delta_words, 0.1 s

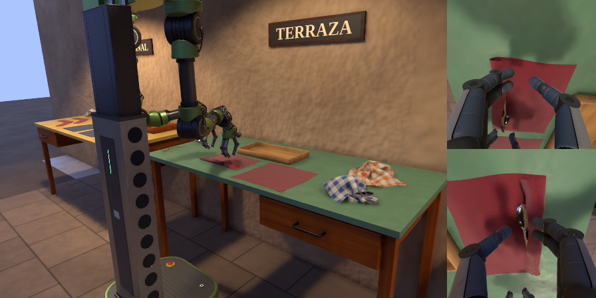R 17 490 1700, 0 100 0, -71 0 -70, 33, tips 0 -25 145, 12 24 146, -12 24 146. L -99 480 1858, 0 100 0, 69 0 73, 25, tips 0 21 145, 12 -20 147, -12 -20 147. Base. Camera 1355, -1 26 96, 100 4 0

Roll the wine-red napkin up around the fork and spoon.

R right 30 up 4 away 13 cw 1 close 7t500505499i500495499m500496499 L right 16 down 3 away 15 close 1t500501500i500500500m500500500 B500500500
